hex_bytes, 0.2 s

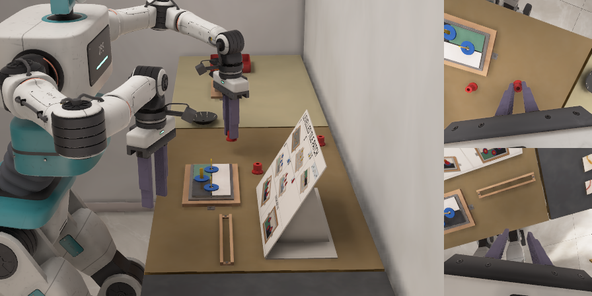R -153 711 1433, 0 100 0, -41 0 -91, 51. L 18 763 1935, 1 100 0, -44 0 90, 21. Base. Camera 822, 0 39 92, 100 1 0

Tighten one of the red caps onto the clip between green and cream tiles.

8008008008008008009A79DE63978C7F380D4BAE9D800800800
